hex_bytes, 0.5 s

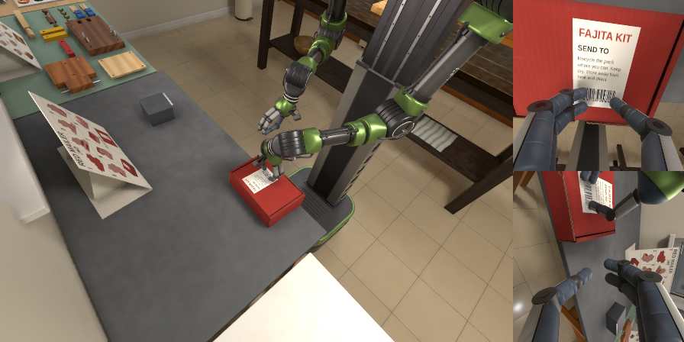R 92 706 724, -60 64 -48, -50 -77 -40, 17, tips 0 -17 145, 12 16 147, -12 16 147. L 109 771 572, 2 100 2, -62 0 78, 31, tips 0 25 145, 12 -24 147, -12 -23 147. Base. Camera 864, 7 80 59, 100 -8 0

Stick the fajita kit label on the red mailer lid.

8037FF7FA800800800DE180080080080080080080080080092B7FF800800800800C10800800800800800800800800800800800800
